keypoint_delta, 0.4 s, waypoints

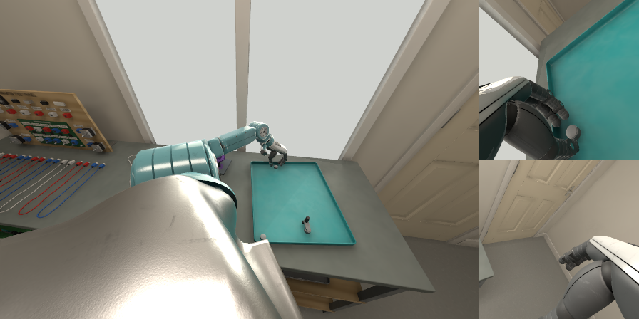R 409 73 -62, 0 100 0, 95 0 32, 96, tips 15 -12 123, 21 106 124, 4 106 125. L 181 543 581, 0 100 0, -97 0 -23, 29, tips 16 -25 125, 24 -69 125, 7 -69 125. Base. Head 71 42. Camera 578, 0 66 75, 100 0 0

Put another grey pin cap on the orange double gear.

L502517500499500498499500498t500500500i500500500m500501500 B500500500
